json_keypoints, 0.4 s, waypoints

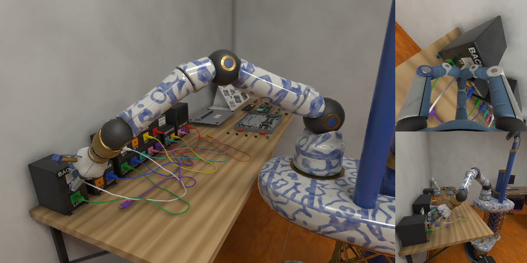R 681 402 115, 75 0 -66, 33 -87 37, 2, tips 0 -9 132, 4 3 129, -10 7 131. Base. Camera 43 841 494, 43 -83 -34, -89 -45 -4
{"arm": {"points": [591.0, 401.0, 194.0, 677.5, 410.9, 110.6, 684.6, 392.2, 118.7], "thumb": [0.0, -9.0, 132.3], "index": [3.7, 3.4, 129.1], "middle": [-10.0, 7.2, 131.0]}, "base": [0.0, 0.0, 0.000]}

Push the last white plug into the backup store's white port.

{"arm": {"points": [602.8, 397.3, 191.4, 690.5, 406.6, 109.3, 697.0, 389.2, 116.8], "thumb": [0.0, 1.7, 125.8], "index": [-1.9, -0.9, 123.7], "middle": [1.7, -0.9, 121.8]}, "base": [0.1, -0.1, 0.000]}
